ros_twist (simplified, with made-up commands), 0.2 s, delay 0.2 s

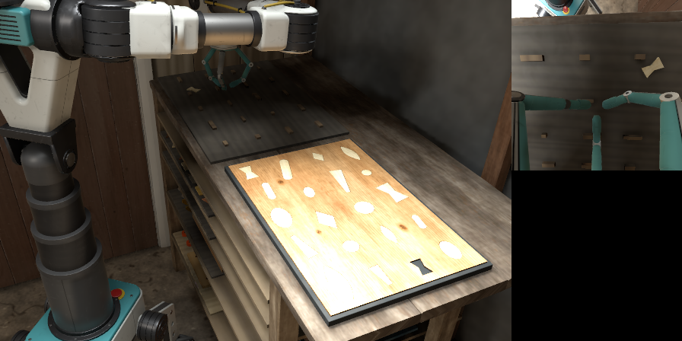R 526 -255 33, -4 0 -100, 99 15 -4, 23, tips 0 -18 168, 16 9 167, -16 9 168. Base. Camera -826 -747 716, 80 23 -56, 28 -96 0

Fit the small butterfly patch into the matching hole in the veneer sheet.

twist: {linear: {x: 0.069, y: 0.194, z: -0.025}, angular: {x: -0.04, y: 0.00, z: -0.05}}
gripper: {position: 0.023}
thumb: {thumb_x: 0.000, thumb_y: 0.000, thumb_z: 0.000}
index: {index_x: 0.000, index_y: 0.000, index_z: 0.000}
middle: {middle_x: 0.000, middle_y: 0.000, middle_z: 0.000}
cmd_vel: {linear: {x: 0.000, y: 0.000}, angular: {z: 0.00}}
